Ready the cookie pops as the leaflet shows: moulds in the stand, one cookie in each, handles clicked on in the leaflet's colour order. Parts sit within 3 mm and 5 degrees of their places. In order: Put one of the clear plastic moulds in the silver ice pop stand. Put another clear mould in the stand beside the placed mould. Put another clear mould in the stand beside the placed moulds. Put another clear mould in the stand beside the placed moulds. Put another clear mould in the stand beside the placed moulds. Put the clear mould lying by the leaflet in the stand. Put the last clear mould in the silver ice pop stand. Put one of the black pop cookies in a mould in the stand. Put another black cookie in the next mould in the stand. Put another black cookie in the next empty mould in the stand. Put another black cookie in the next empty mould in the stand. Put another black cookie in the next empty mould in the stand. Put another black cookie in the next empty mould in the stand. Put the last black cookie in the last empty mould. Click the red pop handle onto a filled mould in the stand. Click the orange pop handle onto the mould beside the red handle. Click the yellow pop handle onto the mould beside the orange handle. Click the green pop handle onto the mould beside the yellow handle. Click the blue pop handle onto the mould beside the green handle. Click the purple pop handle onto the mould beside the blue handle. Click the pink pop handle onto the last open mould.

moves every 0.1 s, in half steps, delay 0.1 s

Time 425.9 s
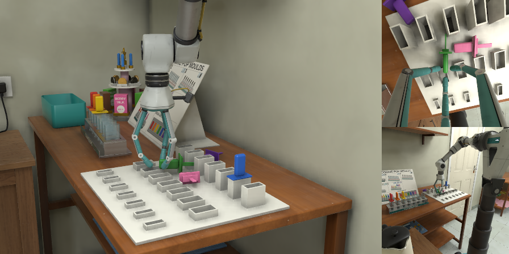C514 R478595527500600500468500405029t500479700i518510700m482510700e493459466

hold
R496498499t500503500i497498500m503499500
Rt500505500i495497500m504498500
Rt500505500m504497500
Rt500505500i495497500m504497500
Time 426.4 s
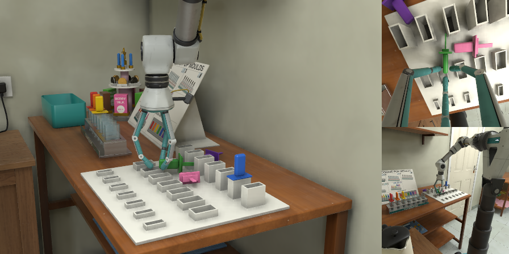C514 R478595527500600500468500405024t500482700i515509700m484509700e493459466

Rt500501500i499499500m501499500
Rt500502499i498499499m502499499
R498496498i498499499m502499499
R498490498t500502500
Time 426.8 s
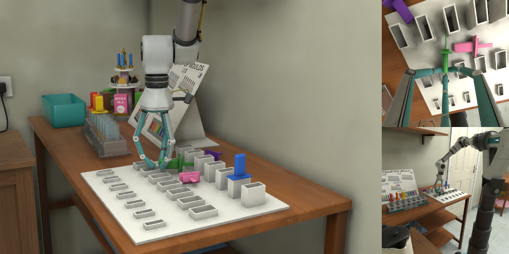C514 R478595527500600500468500405016t500485699i512507700m487507699e493460466

R500478498
R502460500499500496500
R504442499501500492500i498498500
R508430501503500479500
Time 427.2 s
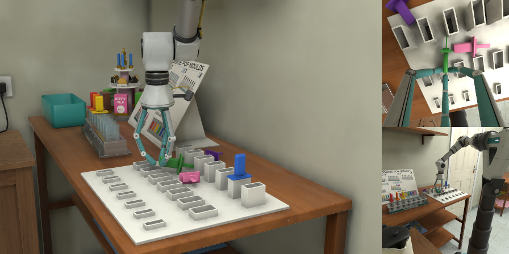C514 R478592527501600500468500405014t500486700i511507699m489506699e493458465

R512424500505500469500
R519424503507500460500i499498499e494474477
R523428504507500460500
R521442505507500466500
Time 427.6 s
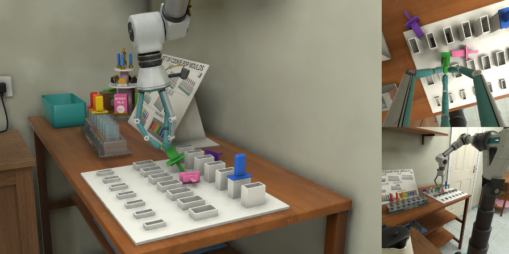C514 R482580528517599503469508405014t500486700i511507700m489506699e492451461

R514460502506500475500
R508478501504500485500
Rt500502499
hold
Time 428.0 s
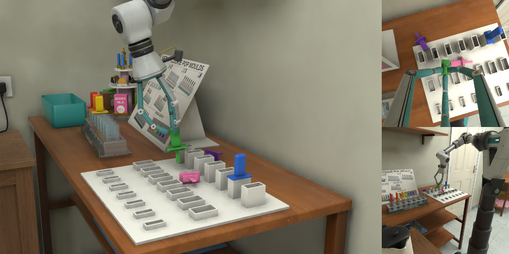C514 R486572529533594507471517406014t500486700i511506699m489506699e492450459

hold
hold
R496496499t500505499i494495498m505497499
Rt500509497i489492496m510494496
